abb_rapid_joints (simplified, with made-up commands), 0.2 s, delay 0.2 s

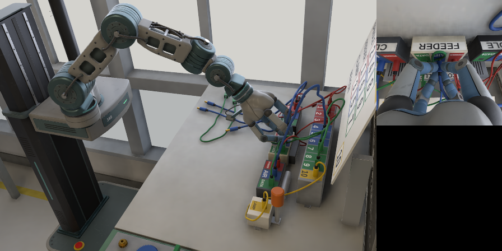R joints 49 -63 41 85 9 10 -35, 787 -22 935, 69 1 -72, 51 70 50, 6, tips 0 -16 156, 17 0 157, 0 10 156, -9 0 155. Torso joints 579. Base. Camera 938 -900 1634, -37 72 -59, 92 38 -12
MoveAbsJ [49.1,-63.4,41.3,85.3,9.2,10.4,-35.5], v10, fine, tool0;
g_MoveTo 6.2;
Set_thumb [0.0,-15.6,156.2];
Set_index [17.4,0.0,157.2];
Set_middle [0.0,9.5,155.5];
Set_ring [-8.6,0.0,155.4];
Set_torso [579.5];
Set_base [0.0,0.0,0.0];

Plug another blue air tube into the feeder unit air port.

MoveAbsJ [49.0,-63.2,42.6,85.3,9.1,9.0,-35.3], v30, fine, tool0;
g_MoveTo 0.0;
Set_thumb [0.0,10.9,139.4];
Set_index [-22.6,0.0,127.2];
Set_middle [0.0,-24.4,127.5];
Set_ring [26.3,0.0,126.5];
